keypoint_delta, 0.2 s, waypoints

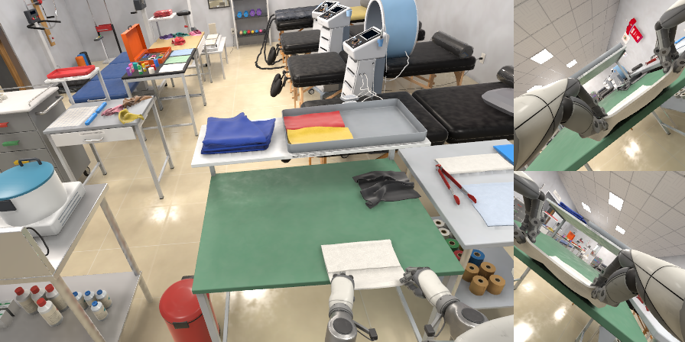R 390 953 673, -17 76 63, -19 -65 74, 0, tips 17 44 134, 27 55 136, 8 56 136, -11 51 132. L 193 951 670, 14 76 64, -15 65 -74, 0, tips 17 -39 135, 25 -53 135, 5 -57 137, -11 -51 132. Base. Camera 1028, -6 57 82, 99 10 0

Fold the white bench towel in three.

R499487493503508488503510490t505536480i493476489m497488493r500501500 L501487493496508489496510491t505461480i494522489m500514493r500500500 B500500500
